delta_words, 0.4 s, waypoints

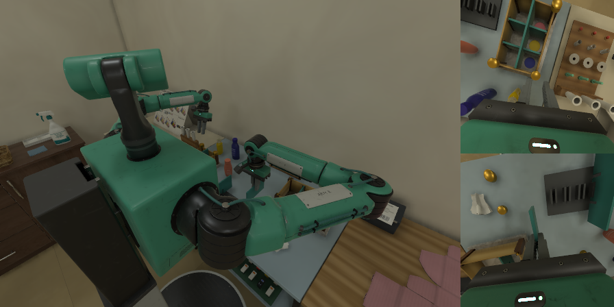R 72 629 662, 0 100 1, -74 -1 68, 5. L -210 588 1113, -19 95 -24, -78 0 63, 24. Base. Camera 772, -3 56 83, 100 6 0

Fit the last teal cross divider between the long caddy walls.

R right 142 up 33 near 23 ccw 2 close 5 L right 0 tipaway 0 B500500500
